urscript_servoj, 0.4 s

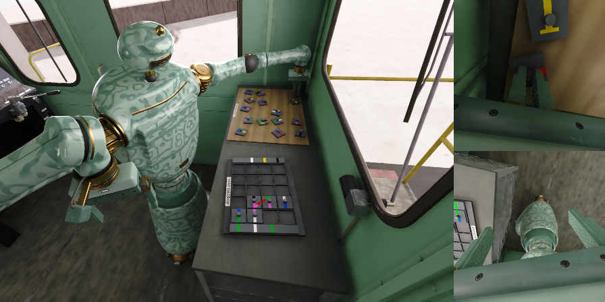R joints 153 74 -107 122 -115 141 -144, 363 -340 251, 0 1 -100, -64 -77 -1, 110. L joints 70 78 -46 42 115 -115 -66, 386 745 43, 1 -1 -100, -90 -43 -1, 11. Torso joints 238. Base. Camera 707 -410 662, -43 58 -69, 83 56 -5
servoj([2.6679, 1.2865, -1.8594, 2.1222, -2.0029, 2.4583, -2.5072]) # right
rq_move(0) # right
servoj([1.2275, 1.3686, -0.8005, 0.7379, 2.0107, -2.0034, -1.1435]) # left
rq_move(230) # left
set_torso([0.238])
set_base([0.000, 0.000, 0.0000])

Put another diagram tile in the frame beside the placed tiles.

servoj([1.1313, 1.5417, -0.8176, 1.1958, 2.2064, -2.0258, -0.9616]) # left
rq_move(255) # left
set_base([0.000, 0.000, 0.0001])
